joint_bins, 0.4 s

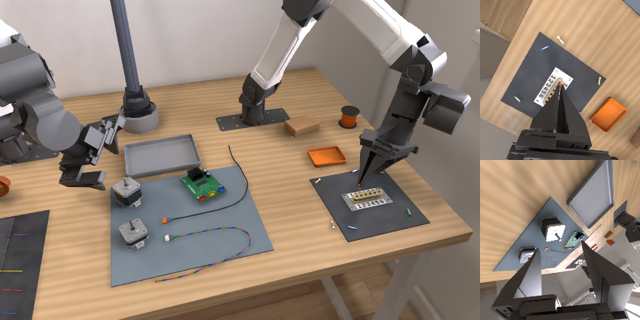R joints 31 8 105 54 56 -22, 293 -68 898, -12 58 -81, -81 41 42, 75. L joints -33 26 92 64 72 79, 418 418 858, 14 -28 -95, -92 -38 -3, 4. Camera 878 38 1362, -74 20 -64, 26 96 0

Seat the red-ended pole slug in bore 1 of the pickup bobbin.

128 128 128 128 128 128 255 121 136 129 128 112 128 0
